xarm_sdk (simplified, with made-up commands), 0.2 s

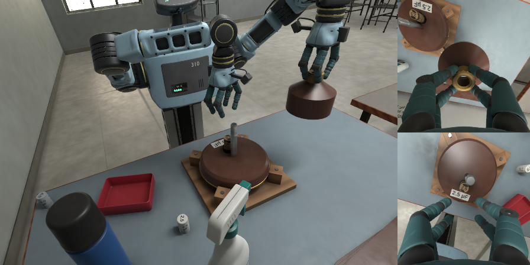R 411 30 1118, 0 -1 -100, 43 -90 0, 42, tips 19 -29 131, 19 29 131, -19 29 131, -19 -29 131. L 508 262 1209, -1 0 -100, -33 94 0, 15, tips 20 15 130, 19 -16 130, -19 -16 130, -19 16 130. Base. Camera 958 -211 1459, -78 22 -58, 33 94 -9
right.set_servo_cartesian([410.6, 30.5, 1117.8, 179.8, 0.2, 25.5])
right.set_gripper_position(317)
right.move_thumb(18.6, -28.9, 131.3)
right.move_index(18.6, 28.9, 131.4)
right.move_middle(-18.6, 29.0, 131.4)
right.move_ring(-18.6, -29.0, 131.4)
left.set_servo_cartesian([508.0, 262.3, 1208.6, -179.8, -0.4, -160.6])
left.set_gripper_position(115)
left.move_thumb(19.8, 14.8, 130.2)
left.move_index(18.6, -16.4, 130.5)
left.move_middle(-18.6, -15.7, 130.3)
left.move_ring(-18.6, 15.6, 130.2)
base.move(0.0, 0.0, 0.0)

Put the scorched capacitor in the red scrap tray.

right.set_servo_cartesian([411.1, 30.4, 1113.3, 179.8, 0.2, 25.5])
right.set_gripper_position(320)
right.move_thumb(18.6, -29.1, 131.3)
right.move_index(18.6, 29.3, 131.4)
right.move_middle(-18.6, 29.3, 131.4)
right.move_ring(-18.6, -29.3, 131.4)
left.set_servo_cartesian([507.9, 261.9, 1209.0, -179.9, -0.4, -160.7])
left.set_gripper_position(1)
left.move_thumb(18.4, -0.7, 123.3)
left.move_index(20.6, 10.6, 116.5)
left.move_middle(-16.6, 10.3, 117.3)
left.move_ring(-16.6, -11.4, 116.2)
base.move(-0.2, -0.1, 0.0)
